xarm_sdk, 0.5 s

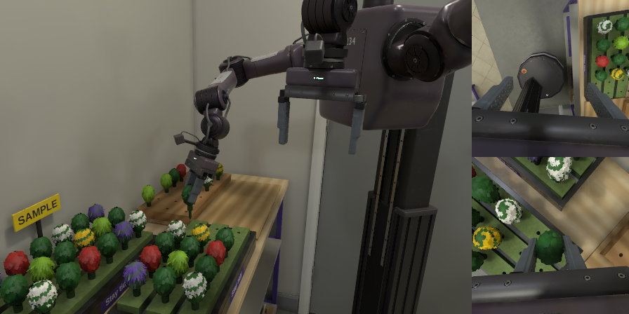R 503 -117 178, 37 9 -92, 24 -97 0, 36. L 333 259 417, 0 0 -100, 72 -70 0, 110. Base. Camera 616 760 546, -26 -93 -28, -96 26 2
right.set_servo_cartesian([503.3, -117.4, 177.6, 179.8, -22.5, 13.9])
right.set_gripper_position(280)
left.set_servo_cartesian([332.6, 259.3, 416.6, -180.0, -0.1, 45.9])
left.set_gripper_position(850)
base.move(0.0, 0.0, 0.0)

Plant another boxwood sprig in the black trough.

right.set_servo_cartesian([515.7, -80.5, 162.3, 180.0, -22.7, 13.7])
right.set_gripper_position(252)
left.set_servo_cartesian([332.1, 259.7, 416.5, -180.0, -0.1, 45.9])
base.move(-0.1, -0.1, 0.0)
